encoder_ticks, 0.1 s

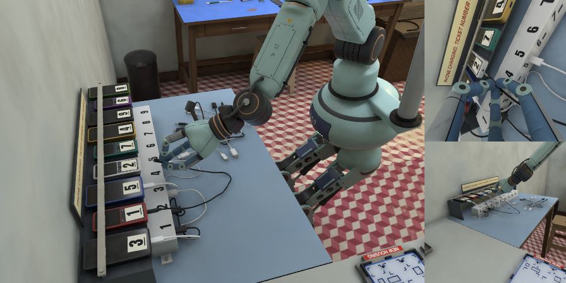R joints -33 34 93 -99 36 -58, 635 261 117, 82 -12 -56, -56 8 -83, 2, tips 0 -8 143, 8 6 148, -8 5 147. Torso joints 203. Base. Camera 659 833 672, -18 -73 -66, -97 24 0
1677,2430,3107,923,2463,1384,2,0,-8,143,8,6,148,-8,5,147,203,0,0,2048

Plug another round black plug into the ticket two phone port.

1693,2423,3083,1023,2409,1256,0,0,-8,142,-5,3,141,6,4,140,203,0,0,2048
